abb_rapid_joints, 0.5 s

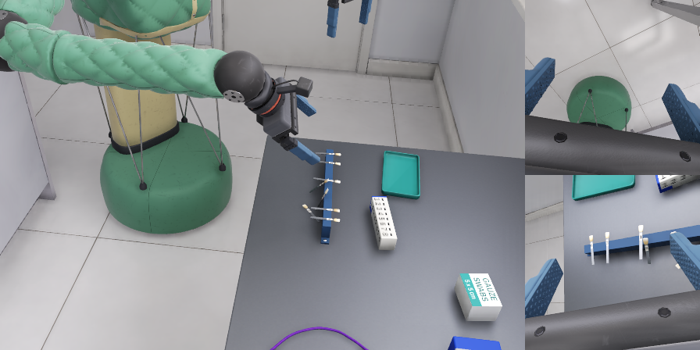R joints 85 49 -82 81 -66 58 -17, 967 -270 147, 29 64 -71, 71 -64 -30, 110. L joints 98 34 -87 101 98 -96 68, 769 67 212, 0 0 -100, 0 -100 0, 110. Torso joints 529. Camera 1542 -961 755, -56 55 -62, 68 73 3
T_ROB_R: MoveAbsJ [85.3,49.2,-81.8,80.8,-65.8,57.9,-17.4], vmax, fine, tool0;
T_ROB_R: g_MoveTo 110.0;
T_ROB_L: MoveAbsJ [98.2,33.9,-86.6,100.9,97.8,-96.3,67.8], vmax, fine, tool0;
T_ROB_L: g_MoveTo 110.0;
Set_torso [529.0];

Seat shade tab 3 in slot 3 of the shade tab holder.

T_ROB_R: MoveAbsJ [90.5,46.6,-87.3,79.3,-75.2,63.8,-18.4], vmax, fine, tool0;
